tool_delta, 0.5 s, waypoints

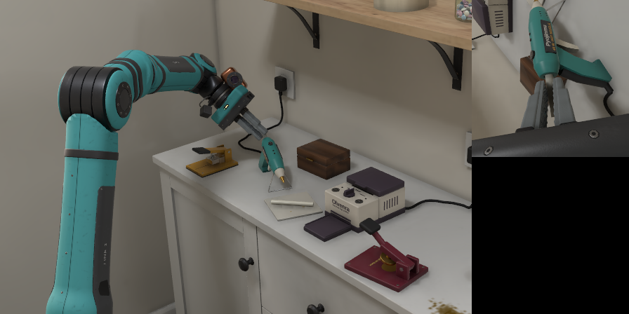R 12 759 1847, 69 65 -32, -63 76 18, 9. Camera 869, -3 41 91, 100 7 0

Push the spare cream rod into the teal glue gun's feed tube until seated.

R500500498500500500515
